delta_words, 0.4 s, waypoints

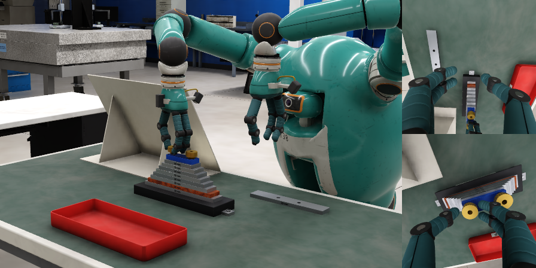R -66 361 1520, 0 100 0, 57 0 -82, 33, tips 0 -26 145, 12 24 147, -12 25 147. L 143 299 1366, -1 100 0, -65 -1 -76, 42, tips 0 30 146, 12 -29 147, -12 -29 147. Base. Camera 499, 0 21 98, 100 -1 0

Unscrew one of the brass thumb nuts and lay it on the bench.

R right 0 ccw 1 close 13t500507500i500493500m500494500 L right 0t500500500i500500500m500500500 B500500500
